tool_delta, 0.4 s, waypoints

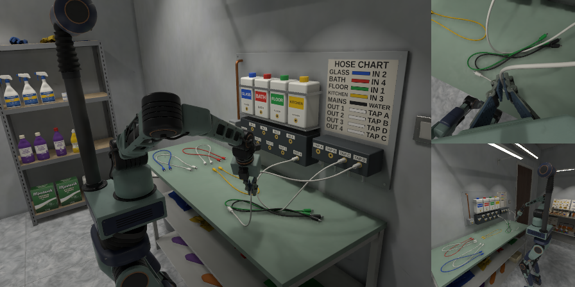R 108 551 1040, 16 90 41, 93 0 -38, 4. Base. Camera 700, -2 32 95, 100 6 0

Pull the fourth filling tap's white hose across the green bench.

R507485516515502470502 B500500500
